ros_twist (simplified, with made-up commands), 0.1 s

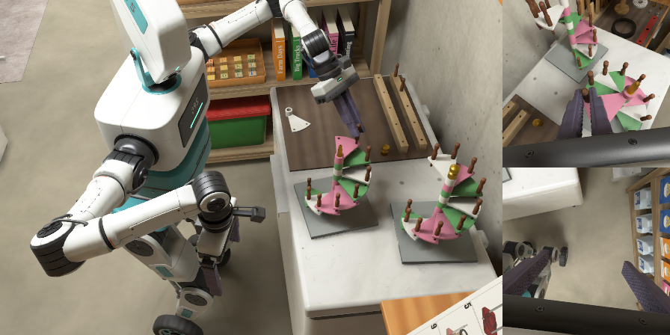R 338 -380 254, 0 0 -100, 0 -100 0, 128. L 569 91 254, 53 -33 -78, -51 -86 2, 11. Base. Camera 603 -910 1248, -21 62 -76, 96 26 -6

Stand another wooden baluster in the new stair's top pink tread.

right_twist: {linear: {x: 0.000, y: 0.000, z: 0.000}, angular: {x: 0.00, y: 0.00, z: 0.00}}
right_gripper: {position: 0.128}
left_twist: {linear: {x: 0.000, y: 0.001, z: -0.026}, angular: {x: 0.00, y: 0.00, z: 0.00}}
left_gripper: {position: 0.008}
cmd_vel: {linear: {x: 0.000, y: 0.000}, angular: {z: 0.00}}
